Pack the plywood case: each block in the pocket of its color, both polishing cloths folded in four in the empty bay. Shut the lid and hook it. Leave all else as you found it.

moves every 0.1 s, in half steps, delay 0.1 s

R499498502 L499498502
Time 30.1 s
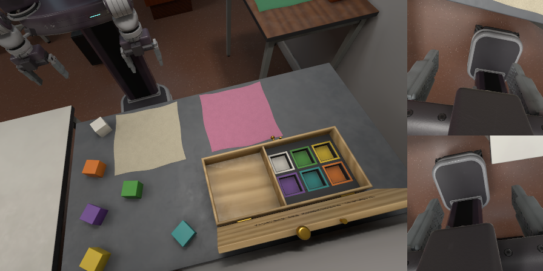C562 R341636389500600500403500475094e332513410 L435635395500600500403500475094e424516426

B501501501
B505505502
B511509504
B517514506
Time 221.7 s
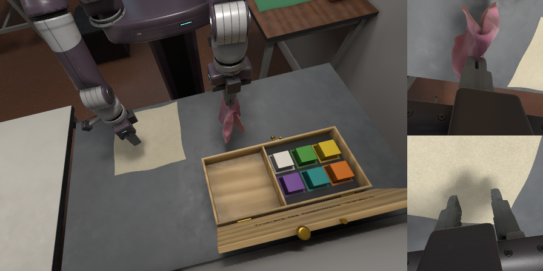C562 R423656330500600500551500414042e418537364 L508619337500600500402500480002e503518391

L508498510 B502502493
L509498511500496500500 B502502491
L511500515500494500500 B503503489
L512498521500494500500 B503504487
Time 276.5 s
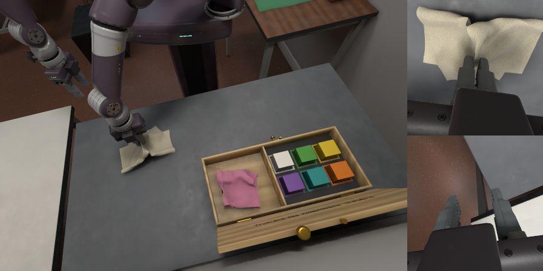C562 R375636372499600499493499400044e393515397 L430655326500600500405500469008e461547364

L502470501
L502480501
hold
hold
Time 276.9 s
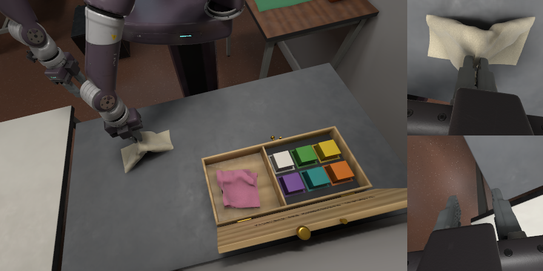C562 R375636372499600499493499400044e393515397 L430649326500600500405500469008e462544365

hold
hold
hold
hold
L502516501
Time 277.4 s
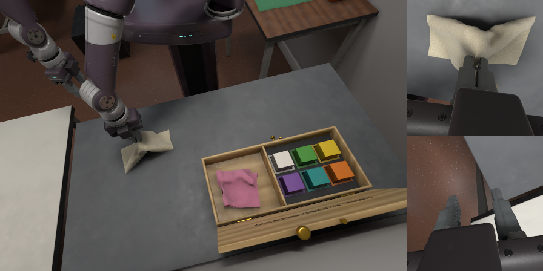C562 R375636372499600499493499400044e393515397 L430650326500600500405501469008e462544365

L502534501
L502542501
L502544501
L501542498
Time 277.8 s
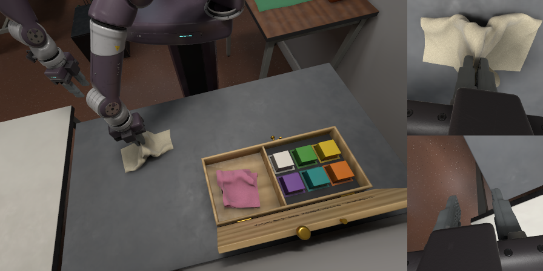C562 R375636372499600499493499400044e393515397 L430659326501600501405501469008e460551363

L501540498
L502538497
L502536497
L503530495499500502500
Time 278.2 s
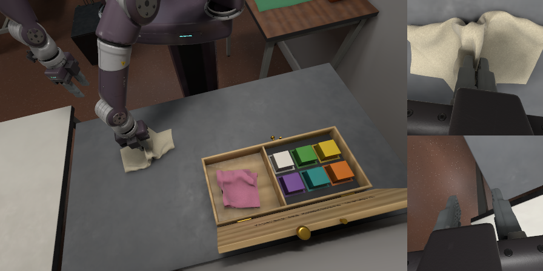C562 R375636372499600499493499400044e393515397 L430668325501600501405501469008e459559361

L503528495
L503526495
L502524497
L503514499
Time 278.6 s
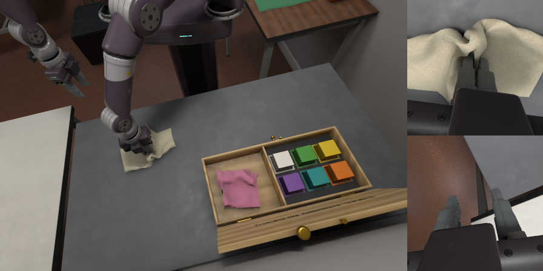C562 R376636372499600499493499400044e393515397 L430674324500600501405501469008e459565360

hold
hold
hold
R511504484500496500497 L503498502500500500518
R521510466500494500500 L503494502
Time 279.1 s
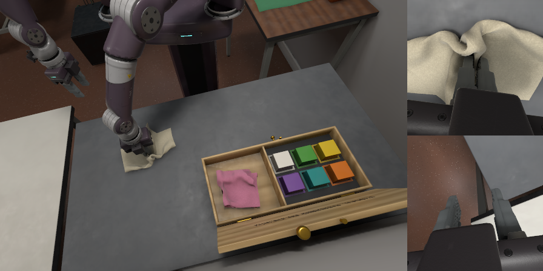C562 R376636371499600499493499400043e393515396 L430674324500600500405500469010e459565360

R529512452500490500495 L502480501
R533514442500488500490 L502464501
R535516439497488501500 L502454504
R535516439497488501496 L504452505
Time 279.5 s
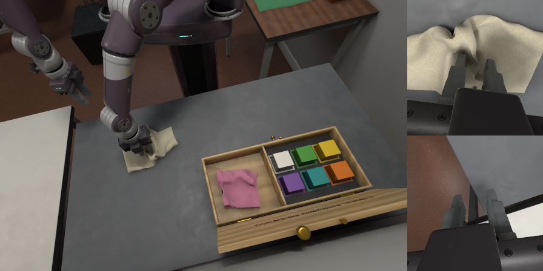C562 R382639359499600500501500400031e396520387 L430669324500600500405500469026e460559360

R537516440498488499500 L519458511500496500500
R537518440498488499495 L535468519500492500495
R536518437498486499500 L547480527502488501500
R536516437500486500496 L556490531503486499491
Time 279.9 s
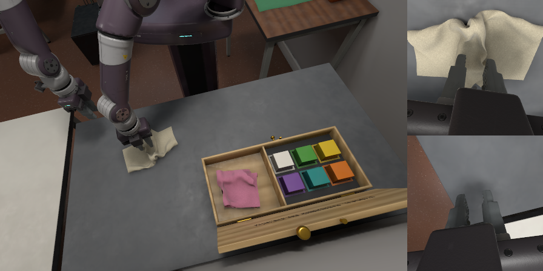C562 R389644346499600500510500401022e400526378 L435661327500600500406499465026e463549362

R537518440500488500500 L558498533501486498500
R538520441498488499500 L556504531500486500490
R539524447498488499500 L545518526500488500500
R539528451497490501500 L532530520
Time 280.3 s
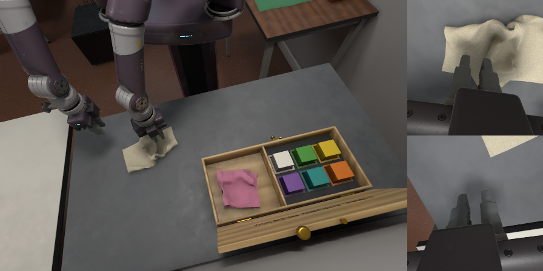C562 R397648332499600501520501402018e405534370 L447662333499600500411499455016e468545363

R538532456497490501500 L520536514501498498500
R539534461498490499500 L512532508500498500500
R538536466498490499500 L505518503
R536536469498492499500
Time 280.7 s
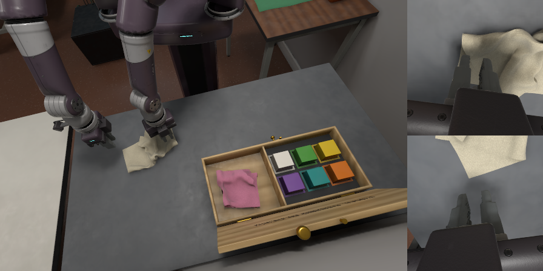C562 R405656323499600501527501404018e410543363 L451669335500600501412500453016e468549361

R530540477498494499500
R522544486
R513542492
R505536496497500501500 L502500501
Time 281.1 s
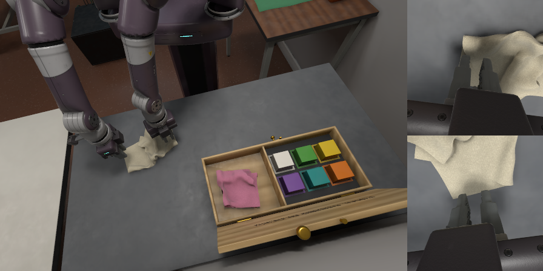C562 R411666318500600501531501405018e413553359 L451669335500600500412500453016e468549361

R503520499
hold
hold
hold
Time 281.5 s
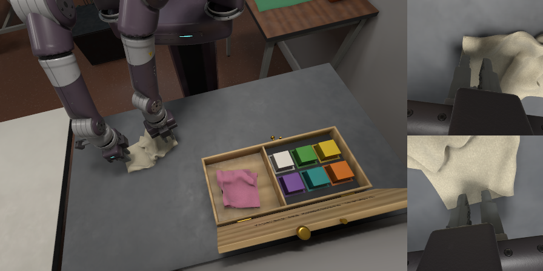C562 R412670318499600500531500405018e413555359 L451669335500600500412500453016e468549361

hold
hold
L499498502
hold
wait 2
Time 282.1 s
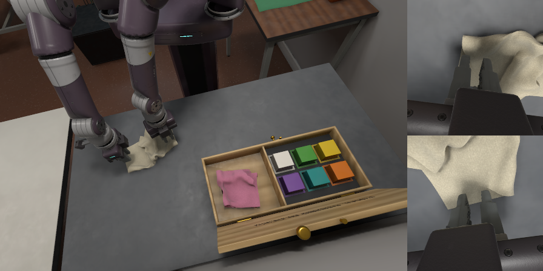C562 R412670318499600500531500405018e413555359 L450669335500600500412500453016e468549361

R504506501500498500500 L498506499
R513520499501494498500 L493520495498502499500
R516526499501492498500 L491526496498504499500
R510524500 L494524498
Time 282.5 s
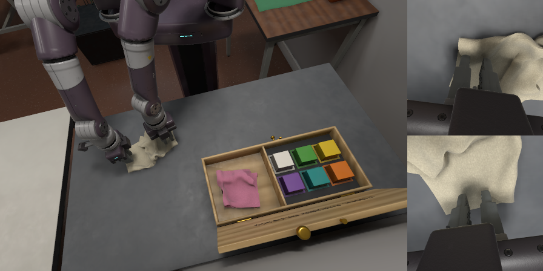C562 R414674317500600501534501406018e414559358 L449673334500600500411500454016e467553360

R504518501 L497518501
R501510503 L501510503
R499508504500500500497 L501510503
L502508501
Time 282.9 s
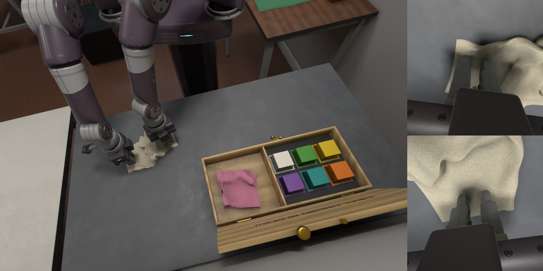C562 R414675317500600500535500406015e415561357 L449675334500600499411500455016e466555360

R498506503 L503506502
R495506504500502500500 L508504503502502501500
R491506503500504500500 L513504502500504500500
R486504503502504501500 L518504503500504500500
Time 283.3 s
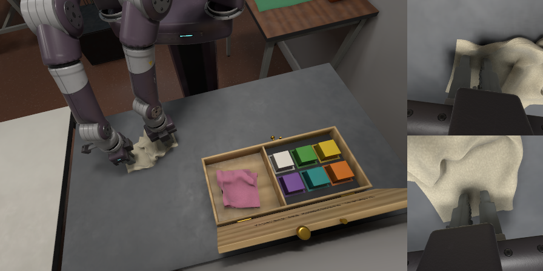C562 R413675317501600499534499406015e414560357 L450675334500600500410500456016e467555360

R483504503502504501500 L519504504500506500500
R482504502502506501500 L522504503500506500500
R480504501502506501500 L524504504501506498500
R480504501502506501500 L524504504501506498500
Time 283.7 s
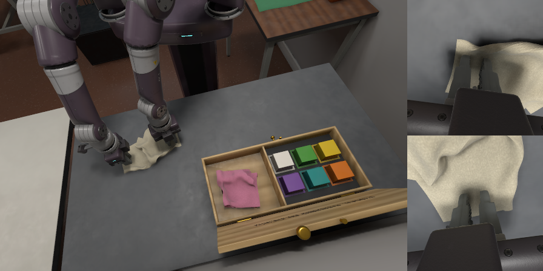C562 R409675317500600500530500405015e411561357 L454675334500600500408500460016e469554359

R483504500500506500500 L522504503500506500500
R487504501500504500500 L519504504500506500500
R489504502 L514504505
R493504503502502501500 L509504504
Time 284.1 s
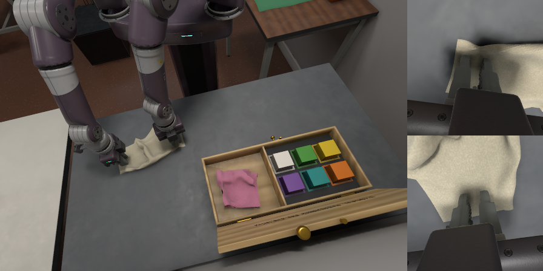C562 R406675316501600500527499404015e409561357 L457675334500600499407500463016e471553358

R495504504 L508504503
hold
hold
hold
L503482502
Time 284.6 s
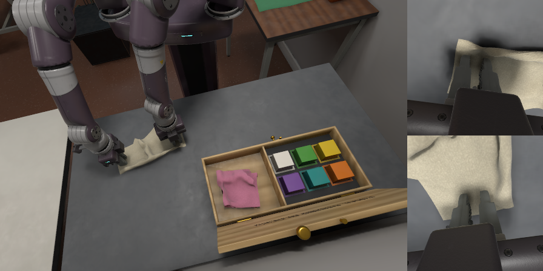C562 R406675316501600500527500404015e409561357 L457675334500600499407500464016e471553358

L502464504500500500505
L489456512500494500500
L477460523501486498508
L462474534501476498500
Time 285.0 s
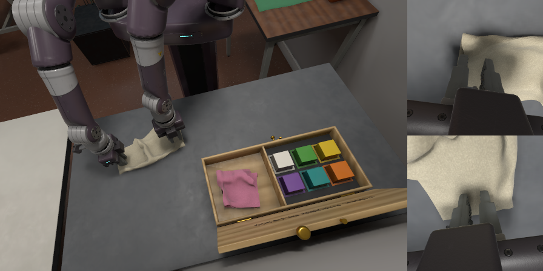C562 R406675316500600500527500404015e409561357 L456668336500600500408500460029e470546362

L450490544502468501509
L445496547502464501500
L447500546500466500504
L452510542500468500500
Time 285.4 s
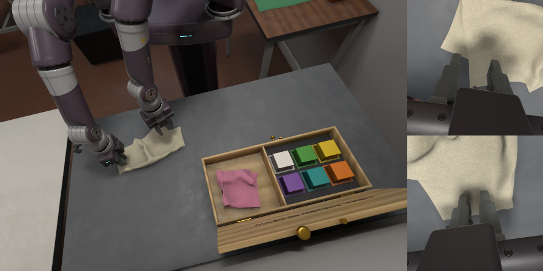C562 R406675316500600500527500404015e409561357 L445665345501600500420501439042e463545369

L459522535502472501500
L471532521502480501500
L482532512501486503500
L494518505
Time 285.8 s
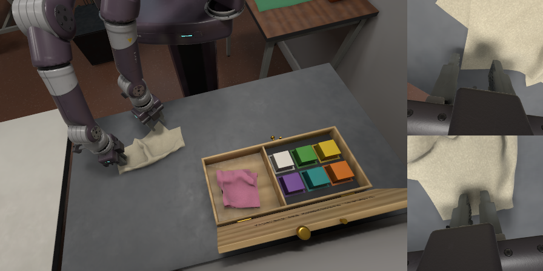C562 R406675316500600500527500404015e409561357 L437671351501600501433501426042e457551371

L499504502
hold
hold
L497504498
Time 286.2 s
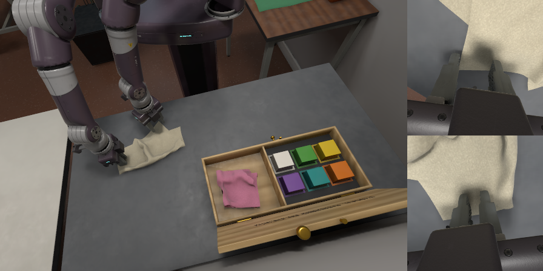C562 R406675316500600500527500404015e409561357 L436672352500600501434500425042e457551371

L490512493500502500500
L487516494
L492514497500502500500
L498510499
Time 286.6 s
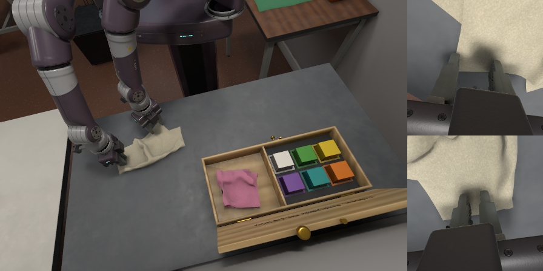C562 R406675316500600500527500404015e409561357 L434675350500600501434501425041e456554370

hold
L503508502
L503506502500500500500
L503504502
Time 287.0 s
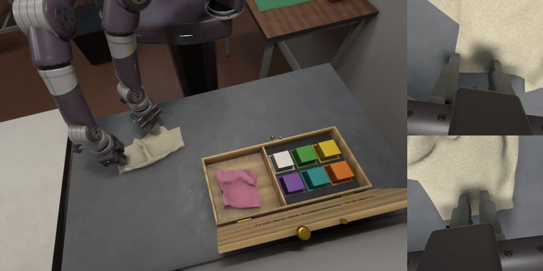C562 R406675316500600500527500404015e409561357 L434675350500600500433500426041e456554370

hold
hold
hold
L503504502498500499490
hold
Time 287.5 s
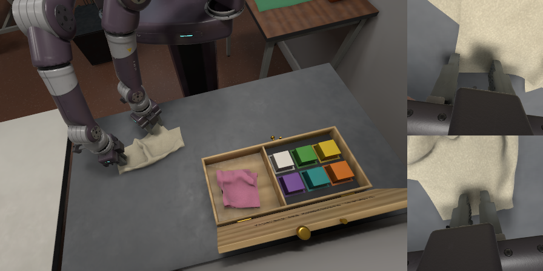C562 R406675316500600500527500404015e409561357 L434675350500600500433499426037e455554371

L503504502
hold
L503504502500500500490
hold
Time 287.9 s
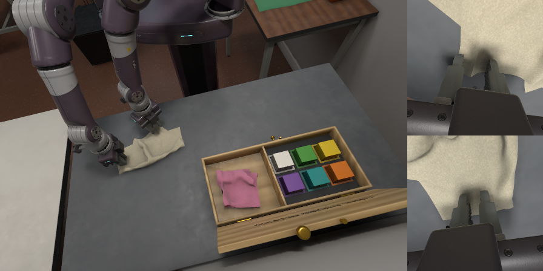C562 R406675316500600500527500404015e409561357 L434675350500600499433499426022e455554371

L504504501
hold
L503504502
hold
hold
hold
hold
L503506502
hold
L503504502
hold
hold
hold
hold
hold
hold
hold
hold
hold
hold
L503506502
hold
L503504502
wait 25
L503506502500500500490
hold
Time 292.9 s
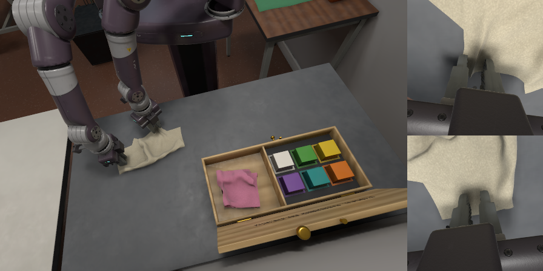C562 R406675316500600500527500404015e409561357 L434675350500600499433499426021e456554371

L503504502
L502504501500500500497
hold
L502504501500500500503
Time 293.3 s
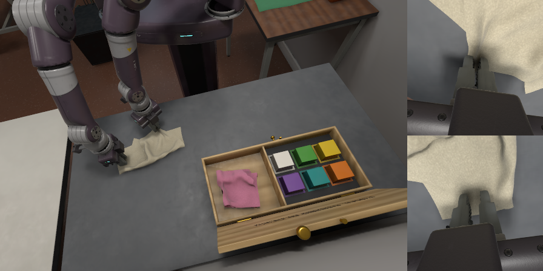C562 R406675316500600500527500404015e409561357 L434675350500600499433499426008e456554371

L503504499500500500495
L504504501500500500495
L504504501500500500495
hold
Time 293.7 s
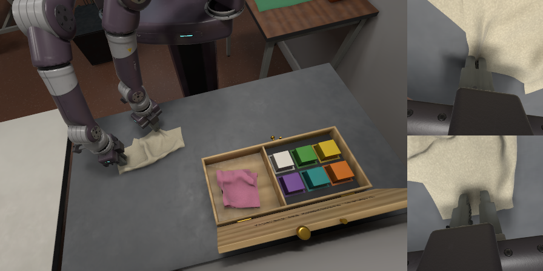C562 R406675316500600500527500404015e409561357 L434675350500600499433499426003e456554370

L503504502
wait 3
L502498501
L502494501
L502482501
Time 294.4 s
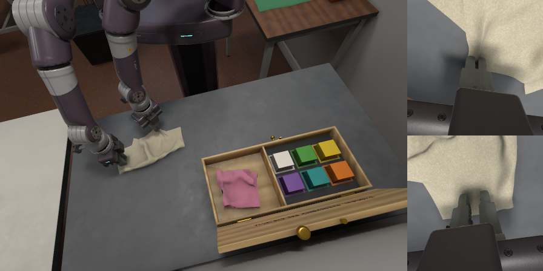C562 R406675316500600500527500404015e409561357 L435675350500600499433499426002e456554371

L505468503500502500500
L513466509501508498500
L526474515501518498500
L536486522501526498500
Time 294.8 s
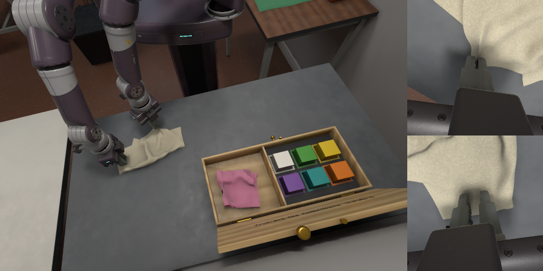C562 R406675316500600500527500404015e409561357 L437669351500600499430499429002e458547372

L542496527501532498500
L543504525501532498500
L540510523500528500500
L532518517500522500500
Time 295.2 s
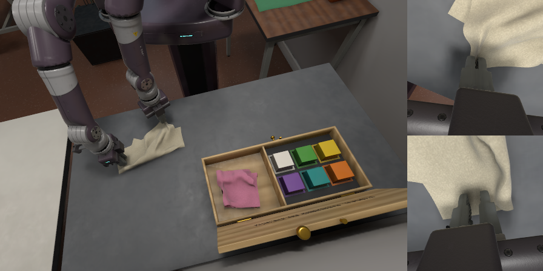C562 R406675316500600500527500404015e409561357 L445669356500600500415500447002e461545372

L524522512501516498500
L514514507
L505504503500502500500
hold
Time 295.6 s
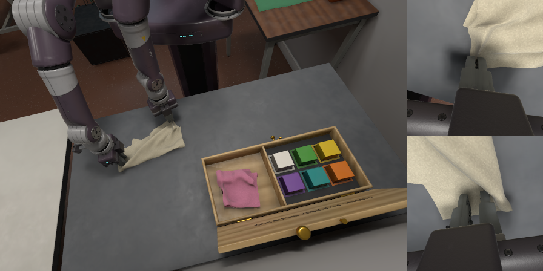C562 R406675316500600500527500404015e409561357 L450672358501600500410501455002e461547371

hold
hold
hold
R501482503
R501466506500502500497
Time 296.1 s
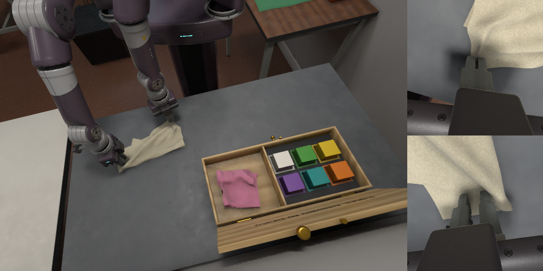C562 R406674316500600500527500404015e409560357 L450672358501600500410501455002e461547371

R508462520500510500500
R516468540502518501497
R523478558502526501500
R527492567502532501500 L502498501
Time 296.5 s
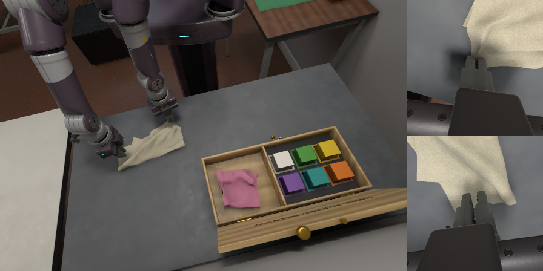C562 R409668324500600500514500401008e411550361 L450672358501600500410501455002e461547371

R527502567502532501500
R524510560500530500500
R518520544500522500500
R511526527502514501503
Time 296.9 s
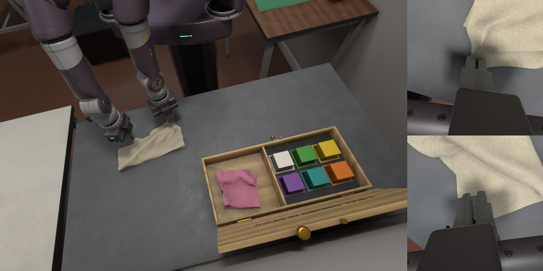C562 R414670336500600500492500400008e415548364 L450672358501600500410501455002e461547371

R506518512503508499503
R502506504501502498496
hold
hold
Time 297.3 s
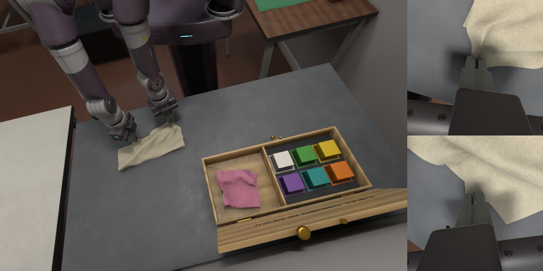C562 R414673337500600501489501401003e415550363 L450672358501600500410501455002e461547371

hold
hold
R502502501
R502508501499498502500
R502510501
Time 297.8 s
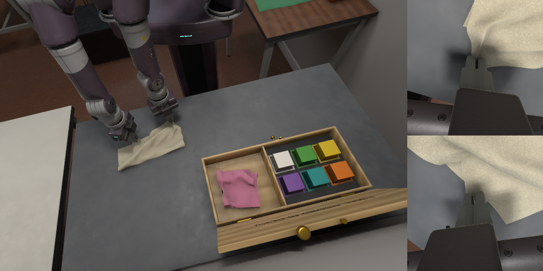C562 R414673337500600501489501401003e415551363 L450672358501600500410501455002e461547371

R502510501
R502508501
R501504503
R501504503
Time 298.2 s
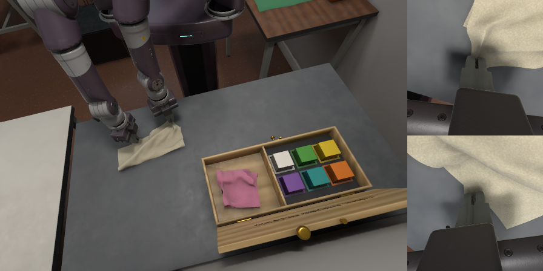C562 R415675337500600500490500401003e415552362 L450672358501600500410501455002e461547371

R501502503
R498502503500498500500
R493502503500496500500
R489502502500492500500
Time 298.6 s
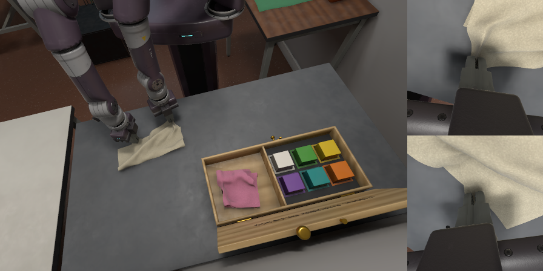C562 R414675337500600500491500400003e415552362 L450672358501600500410501455002e461547371

R483502503500488500500
R481502504500486500500
R478502504500484500500
R476500503500482500500
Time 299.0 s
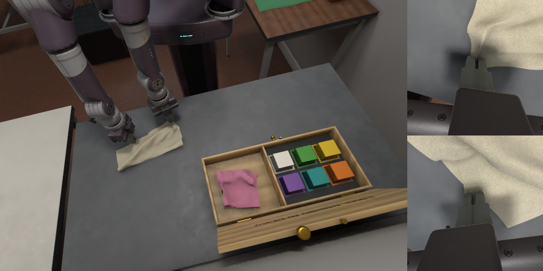C562 R411675337500600500500500400003e411552362 L450672358501600500410501455002e461547371

R476502503502482501500
R476502503501482503500
R476502503499482502500
R476502503500482500500
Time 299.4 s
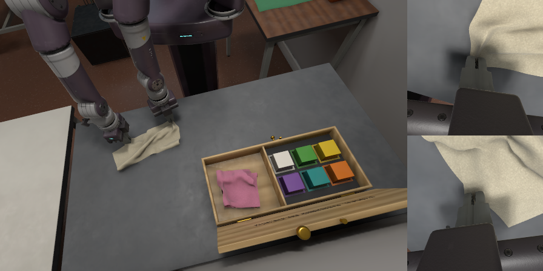C562 R405675337500600500514500401003e408552363 L450672358501600500410501455002e461547371

R478500504502484501500
R482502505502486501500
R486502503500488500500
R491502503
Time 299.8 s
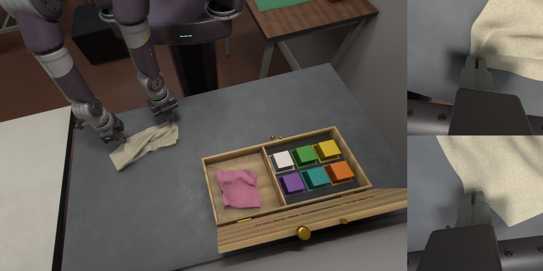C562 R401675338500600500526500403003e405552363 L450672358501600500410501455002e461547371

hold
hold
R499502502
hold
R501494503
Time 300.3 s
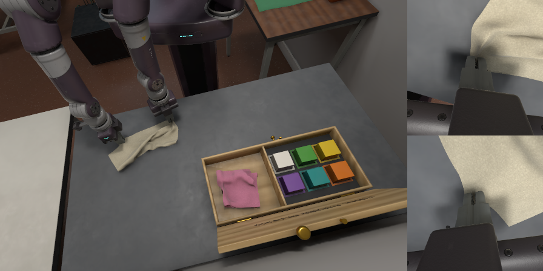C562 R400675338500600500527500404003e404553363 L450672358501600500410501456002e461547371

R499486504
R499486509500498500500
R499492516
R499496516
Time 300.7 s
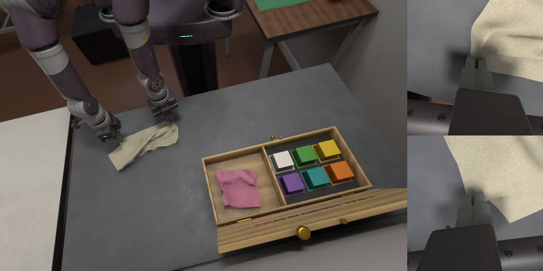C562 R399673339500600500528500404003e404550364 L450672358501600500410501455002e461547371

R499498509
hold
hold
hold
hold
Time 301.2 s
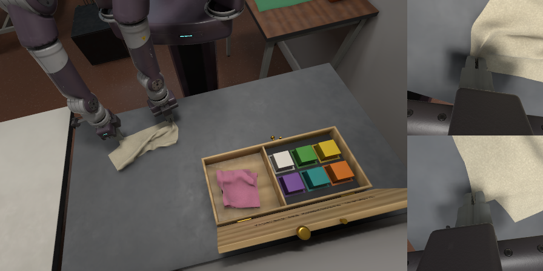C562 R399673340500600500528500404003e404550364 L450672358501600500410501455002e461547371

R502500501
R502506501501500503500
R503510502
R503508502
hold
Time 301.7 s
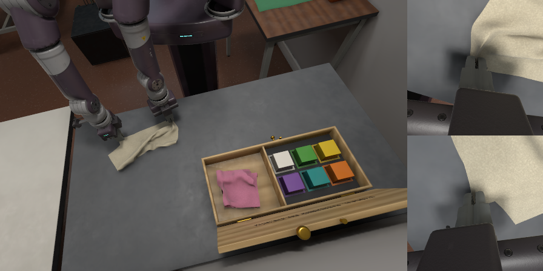C562 R399675340499600500528501404003e404552364 L450672358501600500410501455002e461547371

R501500503
R501502503
R501502506
R500500510
R500500517
